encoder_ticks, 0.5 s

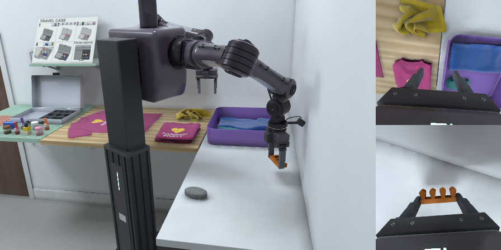R joints 78 117 -107 120 -63 -9 127, 209 -494 79, 0 0 -100, -61 -79 0, 87. L joints 109 22 -114 92 -73 17 10, 505 92 202, 0 0 -100, 51 -86 0, 74. Torso joints 774. Base. Camera -859 -1077 645, 68 66 -33, 69 -73 -4
2936,3382,830,3411,1335,1949,3497,87,3286,2303,750,3096,1219,2237,2156,74,774,0,0,2048

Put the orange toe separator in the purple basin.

2958,3056,920,3413,1218,1939,3488,85,3278,2304,746,3098,1227,2228,2158,74,782,0,0,2048
